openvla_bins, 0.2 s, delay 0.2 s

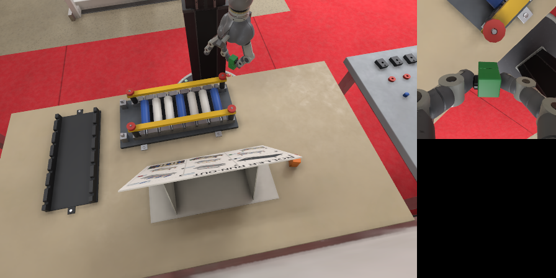R 92 -291 808, 2 41 91, -77 -57 28, 25, tips 0 -26 175, 30 102 173, 0 23 177, -30 102 174. Base. Camera 1594, -3 -44 -90

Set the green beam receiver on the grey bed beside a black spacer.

89 136 111 125 108 85 18 128 128 128 128 128 128 128 128 128 128 126 129 128 128 128
